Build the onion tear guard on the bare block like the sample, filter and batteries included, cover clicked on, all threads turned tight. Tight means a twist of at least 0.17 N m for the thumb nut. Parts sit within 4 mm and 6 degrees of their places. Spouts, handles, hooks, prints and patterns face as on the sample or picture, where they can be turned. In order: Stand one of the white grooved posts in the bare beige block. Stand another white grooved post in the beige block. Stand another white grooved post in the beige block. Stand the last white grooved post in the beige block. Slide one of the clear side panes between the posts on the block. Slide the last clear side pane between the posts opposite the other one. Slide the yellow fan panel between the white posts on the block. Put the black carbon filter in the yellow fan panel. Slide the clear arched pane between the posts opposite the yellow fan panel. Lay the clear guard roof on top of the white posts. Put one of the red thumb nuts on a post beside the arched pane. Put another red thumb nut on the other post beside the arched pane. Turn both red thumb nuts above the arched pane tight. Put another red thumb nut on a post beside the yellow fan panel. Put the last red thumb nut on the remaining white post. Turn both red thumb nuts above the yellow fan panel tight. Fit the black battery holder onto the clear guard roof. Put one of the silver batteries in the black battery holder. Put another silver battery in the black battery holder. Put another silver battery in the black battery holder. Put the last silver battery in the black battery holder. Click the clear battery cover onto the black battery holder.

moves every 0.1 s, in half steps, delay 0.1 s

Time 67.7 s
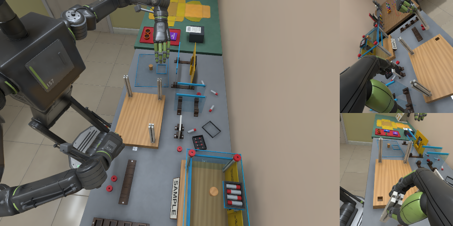C557 R443669324462587530546490588016t515529624i524560626m507561625r490542556l478542551e379641265 L490646431500600492496508600096t515512623i521394624m504394625r487393622l472396602e438618507

R509502573508464499500
R508506570506464499500
R507514564506466499500t504521493r500501500
R505520550506474499500e548512539
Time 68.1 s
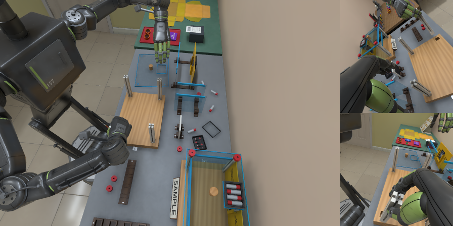C557 R445670339455586523520485597016t515529624i524560626m507561625r490542556l478542551e395645273 L490646431500600492496508600096t515512623i521394624m504394625r487393622l472396602e438618507

R500524530504484499500e528508524
R498518512502492500500
R498508502
hold
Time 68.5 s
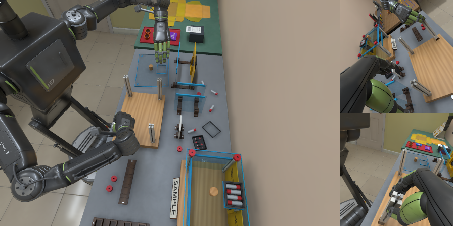C557 R446675345452586520510482598016t516529624i524560626m507561625r490543556l478542551e402647279 L490646431500600492496508600096t515512623i521394624m504394625r487393622l472396602e438618507

hold
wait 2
R496498499
R495498497
hold
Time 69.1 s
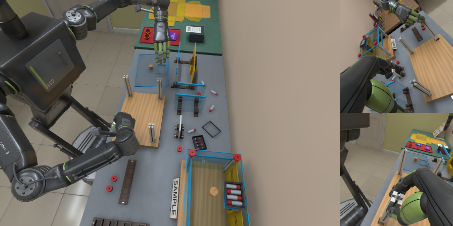C557 R446675345452586520510482598016t516529624i524560626m507561625r490543556l478542551e402647280 L490646431500600491496509600096t515512623i521394624m504394625r487393622l472396602e438618507

hold
hold
R497508496503502504500
R497516494505504507500
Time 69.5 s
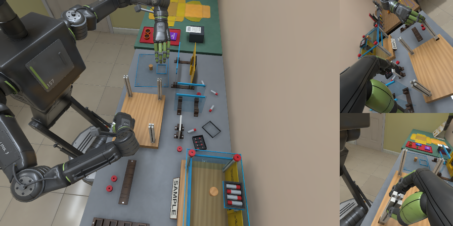C557 R445675345452586520510482598016t516529624i524560626m507561625r490543556l478542551e402647279 L490646431500600491496509600096t515512623i521394624m504394625r487393622l472396602e438618507

R497514494
R499508496
R501504496
R503500493
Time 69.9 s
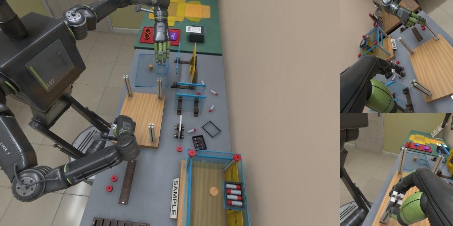C557 R446678344450584523512481597016t516529624i524560626m507561625r490543556l478542551e401649280 L490646431500600492496508600096t515512623i521394624m504394625r487393622l472396602e438618507

R503498491
R501498494498500498500
R488496512488500490500
R470492531477500481500
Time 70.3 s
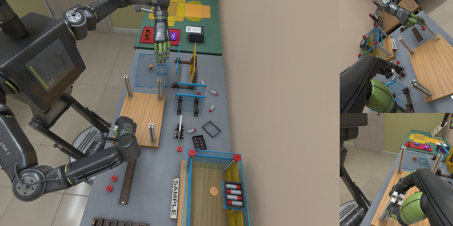C557 R447678343450584522512481597016t516529624i524560626m507561625r490543556l478542551e401649280 L490646431500600491496509600096t515512623i521394624m504394625r487393622l472396602e438618507

R461492540472500478500
R461496540474500478500
R476500526484500486500
R491500507
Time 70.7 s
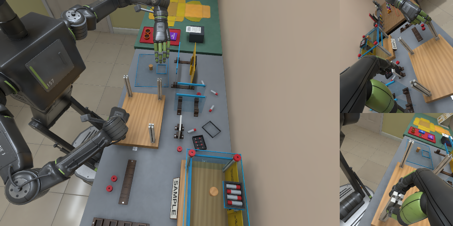C557 R440678351465593505510499599016t516529624i524560626m507561625r490543556l478542551e400646277 L490646431500600491496509600096t515512623i521394624m504394625r487393622l472396602e437618507

hold
hold
R494500503500502498500t503525491i498486494m499490495
R493502505497502496500t504532487i497482493m498486493
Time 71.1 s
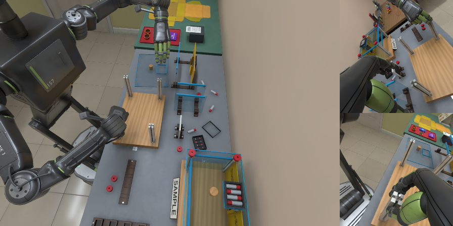C557 R440678351465594504510500599016t516529624i524560626m507561625r490543556l478542551e400646277 L490646431500600492496508600096t515512623i521394624m504394625r487393622l472396602e438618506

R494508503t504534486
R496514501i496482493m499485493
R498516500i496481492
R498518498
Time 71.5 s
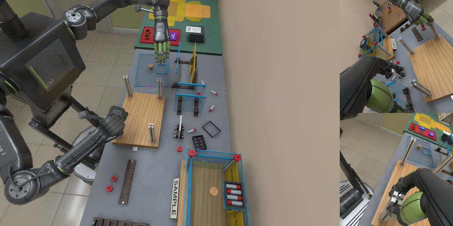C557 R439680352467594503511501599016t516529624i525560626m506560625r490543556l478542551e399646277 L490646431500600491496509600096t515512623i521394624m504394625r487393622l472396602e438618506

R498518498
R498518498
R498516498
R496516499
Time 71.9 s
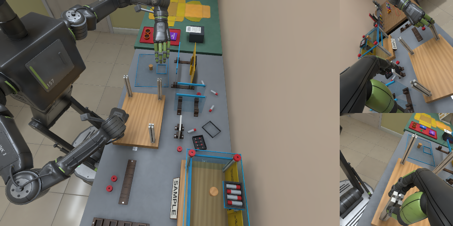C557 R439683352466594503511500599016t516529624i525559626m506560625r490543556l478542551e399648277 L490646431500600491496509600096t515512623i521394624m504394625r487393622l472396602e438618506

R498520498
R498524498498500500500
R497524496
hold
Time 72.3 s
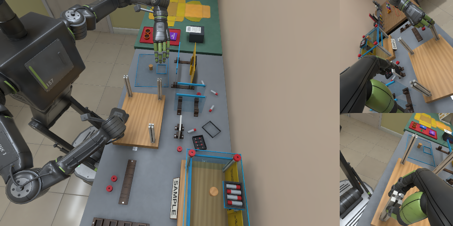C557 R439684352467594503511500599015t517529624i526559626m506560624r490543556l478542551e399648278 L489646431500600491496509600096t515512623i521394624m504394625r487393622l472396602e438618506

hold
R495516497t501526490i496487495m499489495e498500498
R495510497t500509498i498495499m500496499
R497506496t500499500i500501500m500501500
R497502496t500497500i501503500m500503500
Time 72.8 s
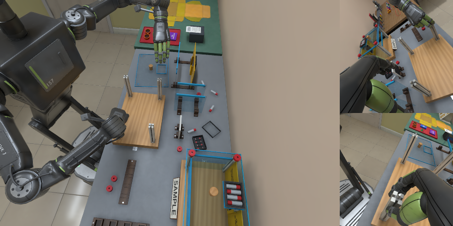C557 R439684352466594503511501599016t517528624i525559626m506560624r490543556l478542551e399648278 L490646431500600491496509600096t515512623i521394624m504394625r487393622l472396602e438618506

R495500497t500496500i501505500m500505500
R496496499t499493499i500511499m500510500r500498503l500499504
Rt499497500i498509500m500507501r500499503l500499503
Rt499500500i498505500r500498506l501498505
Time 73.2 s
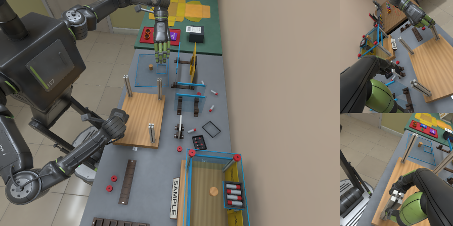C557 R439684351466594503511501599028t517523624i526566626m506566625r490542557l478541552e399648277 L490646431500600492496508600096t515512623i521394624m504394625r487393622l472396602e438618506

Rt499502500r500500504l500500503
Rr500500504l500500503
Rr500500502l500500502
Rr500500502 Lr500502500
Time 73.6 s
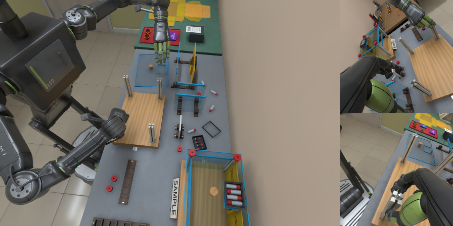C557 R439684352466594503511501599032t516523624i524571626m506570625r490541563l478540557e399648277 L490646431500600491496509600096t515512623i521394624m504394625r487393622l472396602e438618507

Rr500500502l500500501 Li501500500m501500500r500520501l501508504
Rl500500501 Li502500500r501551487l503537506
Rr500499501 Li502500500m502500500r502562457l507561486
Rr500499501 Lr502541448l506552460
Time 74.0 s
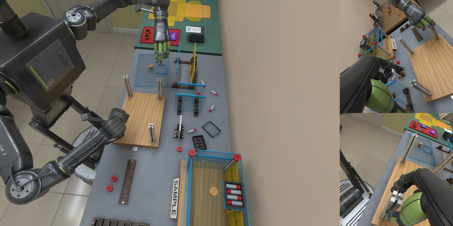C557 R439684352466594503511501599032t516523624i524571626m506570625r490541565l478540558e399648277 L490646431500600491496509600096t515512623i522395624m505394625r488433616l474422609e438618506

Ll504525456
Rl501499501 Ll500503475
Ll501500492
R496494499 L500500498t500495501i500507501m500506500r500500497l500500495
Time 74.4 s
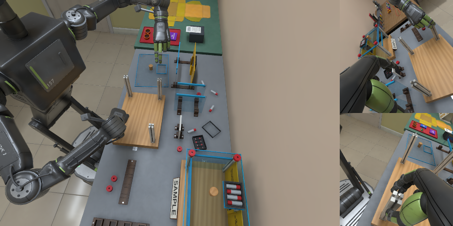C557 R439684352466594503511501599032t516523624i524571626m506570625r490540566l479539559e399648277 L490646431500600491496509600096t515512623i523394624m506394625r490460569l478461564e438618506

R496476499 L517508491502502500500t500488501i500515501m500512500
R498454498 L538520484504504499500t500487501i501514501m500512500
R500436498 L563532476504506499500t500487500i501511500m500512500
R499428494 L583542472506506499500t500488500i500511500m500512500
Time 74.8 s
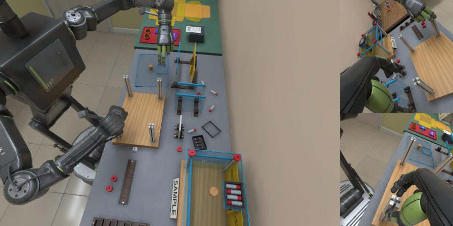C557 R439677351467594503511501599032t516523624i524571626m506570625r490540566l479539560e400646277 L496649429500600493498507600077t515500624i524409626m506406625r490460567l478461560e442620504

R492432473499508496500 L590546468506508499500t500487500i500511500m500512500l501500500
R486438447499516492500 L590546466506508499500t500487500i500511500m500512500
R480446422499522490500e434464447 L586548467508508497500t500489500m500512500e565520420
R476452407498526488500 L584550469508508497500t500492500i500506500m500505500e558512417
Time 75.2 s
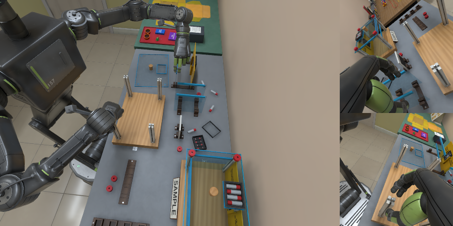C557 R438664344471595504519501598032t516523624i524571626m506570625r490540566l479539560e397639272 L516660422499600497503503600047t515484624i524423626m506421625r490460567l479461560e457627490

R475458399498528486500 L577552472506506497500t500498500i500504500m500505500
R477464398496528486500 L565554476506506497500t500502500i500502500m500501500
R477466398496528488500 L542544486t500495499i499504499m500505499r500499499l500500499
R477464400496528488500 L523532494502502498500t500498500i500501500m500501500
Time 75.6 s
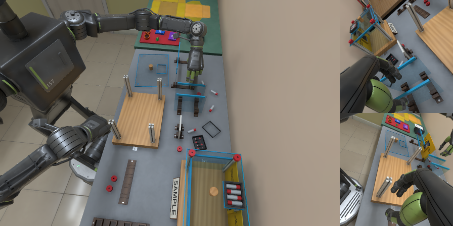C557 R435656325480598508537500593032t516523624i524571626m506570625r490540566l479539560e377632262 L530670417499600501508499600038t515480624i524428626m506427625r490460567l479461560e468629472

R477466400496526486500 L506516501t500494499i500503499m500503499
R477466400496526486500 L500504500t500501500i500499500m500499500
R477470398496528486500
R477472398496528486500 Ll500500501
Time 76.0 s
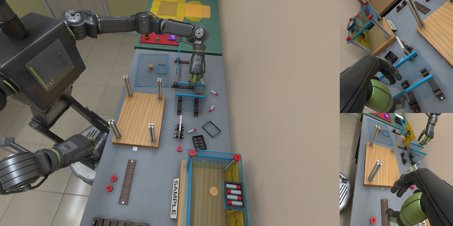C557 R431649304492599508555498584032t516523624i524571626m506570625r490540566l479539560e356626258 L533675417500600502509498600031t515476624i524430625m506430625r490459566l479461559e470631468

R478480404496528488500
R481490416498524488500
R487506441499518492500
R491514469497510494500
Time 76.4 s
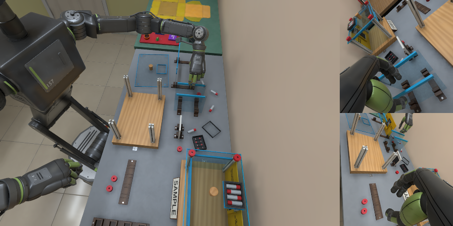C557 R427645281504600507571492570032t516523624i524571626m506570625r490540566l479539560e339621259 L533675416500600502509498600034t515478624i523429625m506428625r490459566l478461560e470631468

R497512490498504498500
R498502498
hold
hold
hold
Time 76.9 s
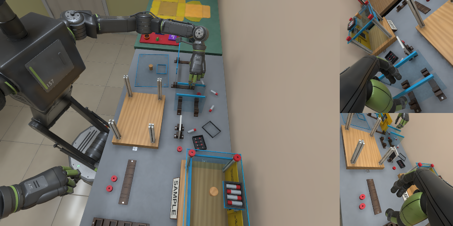C557 R426648279505600506573492568032t516523624i524571626m506570625r490540566l479539560e335619260 L533675417500600502509498600034t515478624i523429625m506428625r490459566l478461560e470631468

hold
R499498504
hold
R499498504
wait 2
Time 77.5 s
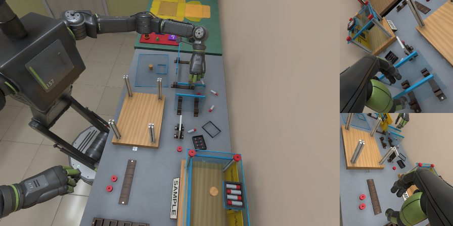C557 R426647279505600506573492568032t516523624i524571626m506570625r490540566l479539560e335619260 L533675417500600502509498600034t515478624i523429625m506428625r490459566l478461560e470631468

hold
L498510502t500496500i500504500m500504500
L499524504
L499538504t500496500i500504500m500504500
